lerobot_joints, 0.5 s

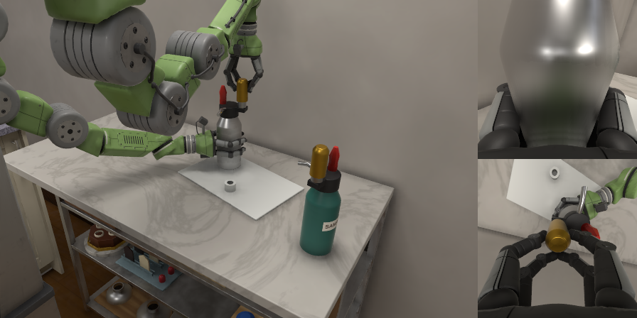R joints -9 37 61 17 114 154 17, 632 -108 1200, 0 0 -100, -29 96 0, 28, tips 18 -21 147, 18 23 147, -18 6 141, -18 -6 141. L joints -17 -3 44 28 132 -42 -27, 636 -101 1010, 68 -73 0, -73 -68 0, 30, tips 19 27 144, 18 -19 143, -18 -20 143, -18 19 143. Torso joints 841. Base. Camera -293 -674 1556, 74 46 -49, 54 -84 2
{"right_j1.pos": -9.4, "right_j2.pos": 37.4, "right_j3.pos": 60.9, "right_j4.pos": 17.3, "right_j5.pos": 114.4, "right_j6.pos": 154.4, "right_j7.pos": 17.0, "right_grip.pos": 22, "right_thumb_x.pos": 18.0, "right_thumb_y.pos": -20.6, "right_thumb_z.pos": 146.9, "right_index_x.pos": 18.4, "right_index_y.pos": 22.9, "right_index_z.pos": 146.8, "right_middle_x.pos": -18.4, "right_middle_y.pos": 6.1, "right_middle_z.pos": 141.0, "right_ring_x.pos": -18.4, "right_ring_y.pos": -6.4, "right_ring_z.pos": 141.1, "left_j1.pos": -16.8, "left_j2.pos": -3.5, "left_j3.pos": 44.4, "left_j4.pos": 28.1, "left_j5.pos": 132.5, "left_j6.pos": -41.9, "left_j7.pos": -26.6, "left_grip.pos": 24, "left_thumb_x.pos": 18.5, "left_thumb_y.pos": 26.8, "left_thumb_z.pos": 143.5, "left_index_x.pos": 18.4, "left_index_y.pos": -19.3, "left_index_z.pos": 142.8, "left_middle_x.pos": -18.4, "left_middle_y.pos": -19.9, "left_middle_z.pos": 142.9, "left_ring_x.pos": -18.4, "left_ring_y.pos": 19.3, "left_ring_z.pos": 142.9, "t1.pos": 841.3, "forward.pos": 0.0, "left.pos": 0.0, "turn_left.pos": 0.0}

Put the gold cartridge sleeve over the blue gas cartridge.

{"right_j1.pos": -7.7, "right_j2.pos": 34.3, "right_j3.pos": 64.0, "right_j4.pos": 17.8, "right_j5.pos": 112.3, "right_j6.pos": 156.6, "right_j7.pos": 75.0, "right_grip.pos": 10, "right_thumb_x.pos": 18.1, "right_thumb_y.pos": -3.3, "right_thumb_z.pos": 140.7, "right_index_x.pos": 18.4, "right_index_y.pos": -2.3, "right_index_z.pos": 137.6, "right_middle_x.pos": -18.4, "right_middle_y.pos": 1.5, "right_middle_z.pos": 139.0, "right_ring_x.pos": -18.4, "right_ring_y.pos": -2.2, "right_ring_z.pos": 139.1, "left_j1.pos": -16.8, "left_j2.pos": -3.4, "left_j3.pos": 43.9, "left_j4.pos": 28.3, "left_j5.pos": 133.2, "left_j6.pos": -42.1, "left_j7.pos": -27.0, "left_grip.pos": 12, "left_thumb_x.pos": 18.7, "left_thumb_y.pos": -2.0, "left_thumb_z.pos": 130.1, "left_index_x.pos": 17.4, "left_index_y.pos": 8.7, "left_index_z.pos": 132.8, "left_middle_x.pos": -19.4, "left_middle_y.pos": 9.0, "left_middle_z.pos": 132.0, "left_ring_x.pos": -19.4, "left_ring_y.pos": -7.8, "left_ring_z.pos": 133.8, "t1.pos": 842.6, "forward.pos": 0.1, "left.pos": 0.0, "turn_left.pos": 0.0}
